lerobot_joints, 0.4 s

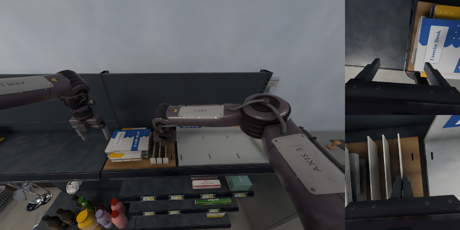R joints 102 6 -111 80 -67 -10 -15, 595 16 1086, 43 -1 -90, -1 -100 0, 2. L joints 131 39 -143 79 -72 35 -58, 558 354 1181, 0 0 -100, 0 -100 0, 100. Torso joints 867. Base. Camera 146 -1 1594, 81 -4 -58, -4 -100 0
{"right_j1.pos": 102.4, "right_j2.pos": 6.1, "right_j3.pos": -110.6, "right_j4.pos": 80.3, "right_j5.pos": -66.5, "right_j6.pos": -9.5, "right_j7.pos": -14.8, "right_grip.pos": 2, "left_j1.pos": 131.2, "left_j2.pos": 38.6, "left_j3.pos": -142.7, "left_j4.pos": 79.4, "left_j5.pos": -72.1, "left_j6.pos": 34.8, "left_j7.pos": -58.2, "left_grip.pos": 91, "t1.pos": 866.8, "forward.pos": 0.0, "left.pos": 0.0, "turn_left.pos": 0.0}

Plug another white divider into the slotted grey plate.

{"right_j1.pos": 105.4, "right_j2.pos": 10.3, "right_j3.pos": -108.8, "right_j4.pos": 85.0, "right_j5.pos": -69.0, "right_j6.pos": -8.4, "right_j7.pos": -14.5, "right_grip.pos": 0, "left_j1.pos": 131.2, "left_j2.pos": 38.5, "left_j3.pos": -142.6, "left_j4.pos": 79.5, "left_j5.pos": -72.1, "left_j6.pos": 34.7, "left_j7.pos": -58.0, "left_grip.pos": 91, "t1.pos": 866.8, "forward.pos": 0.0, "left.pos": 0.0, "turn_left.pos": 0.0}
